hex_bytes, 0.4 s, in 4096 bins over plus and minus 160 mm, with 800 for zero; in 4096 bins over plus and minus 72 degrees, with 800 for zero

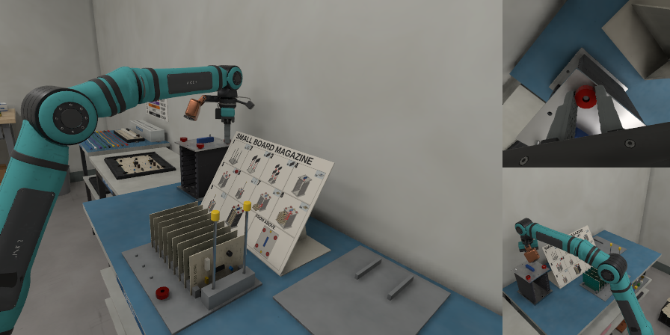R -81 246 1059, 0 100 0, 11 0 -99, 24. Base. Camera 463, 1 32 95, 100 -4 0

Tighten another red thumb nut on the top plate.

7FF7FA8027FC803CE1E16800800800
